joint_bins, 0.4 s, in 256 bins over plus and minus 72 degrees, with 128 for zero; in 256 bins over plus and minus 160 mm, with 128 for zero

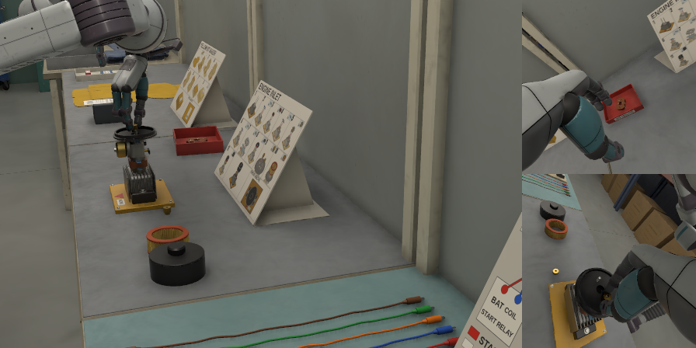R joints 140 24 -107 103 -56 111 30, 592 -61 203, 0 0 -100, -69 -72 0, 6, tips 22 40 153, 24 77 156, 9 54 92. L joints 95 71 -36 127 73 -93 44, 614 338 305, 0 0 -100, -100 5 0, 80, tips 21 -8 153, 34 -108 155, 9 -108 154. Torso joints 383. Base. Camera 382 -1827 628, 28 91 -31, 95 -31 -3

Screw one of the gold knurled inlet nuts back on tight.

128 128 128 128 128 128 128 0 130 144 122 131 111 122 128 128 125 128 128 128 128 128 128 128 170 128 128 128 128 128 128 128 128 128 128 128 128 128
